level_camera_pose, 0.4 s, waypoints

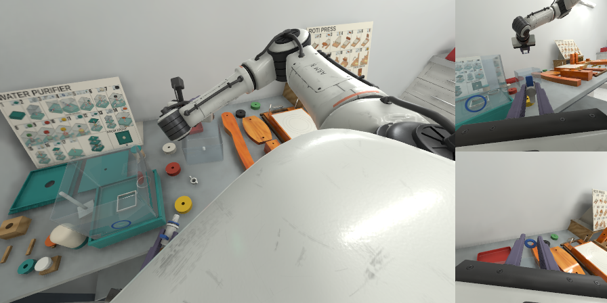R -86 330 546, 15 31 94, 99 0 -15, 31. L -151 458 115, 20 0 98, 98 0 -20, 23. Base. Head -49 49. Camera 570, 0 75 66, 100 0 0
R478583387515531594599500485031 L462615279520500598598500480023 B500500500 E500500

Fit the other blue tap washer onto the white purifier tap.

R478583387515531594599500484029 L454612273525495597597497475000
